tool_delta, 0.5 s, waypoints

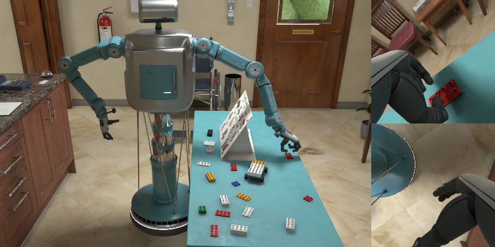R -446 941 2058, 44 55 71, -35 83 -43, 96, tips 15 -12 123, 21 106 124, 4 106 125. L 571 963 1789, 0 100 0, -100 0 -6, 14, tips 17 -27 107, 17 -68 108, 6 -44 74. Base. Camera 1707, 0 40 92, 100 0 0

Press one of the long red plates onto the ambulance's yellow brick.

R500500500500500500500t500500500i500500500m500500500 L500502522500500500493t501495500i500505500m500500500 B500500500
